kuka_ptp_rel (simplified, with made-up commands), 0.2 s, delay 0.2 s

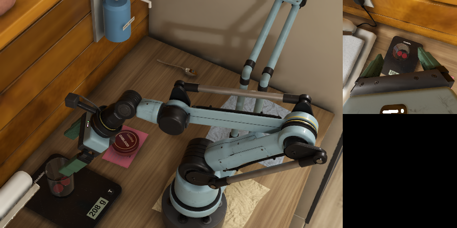R joints -12 -46 101 15 53 156, 279 103 170, 55 33 -77, 51 -86 0, 94. Camera -280 694 1206, 30 -59 -75, -87 -50 4

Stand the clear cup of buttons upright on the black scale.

END
